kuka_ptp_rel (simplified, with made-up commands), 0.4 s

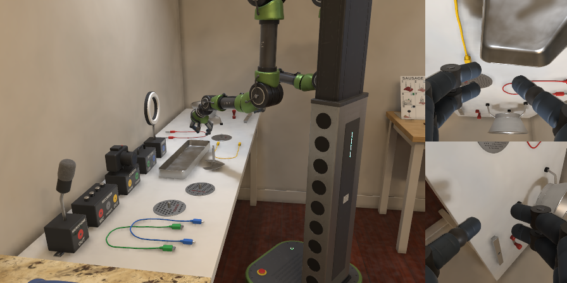R joints 0 -8 105 -11 -90 -16, 519 -239 175, 70 3 -71, 66 33 67, 30, tips 0 -24 145, 12 23 146, -12 23 146. L joints -4 -6 88 -8 -29 -123, 548 132 118, 36 -46 -81, 83 56 4, 31, tips 0 25 146, 12 -23 146, -12 -23 146. Torso joints 816. Base. Camera -756 1328 653, 68 -66 -32, -70 -71 -3

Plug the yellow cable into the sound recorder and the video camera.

R: PTP_REL {A1 -4.92, A2 -1.34, A3 -0.60, A4 0.86, A5 0.96, A6 2.50}
R: GRIP(30.6)
L: PTP_REL {A1 -15.86, A2 11.08, A3 -9.00, A4 -20.15, A5 -24.18, A6 13.67}
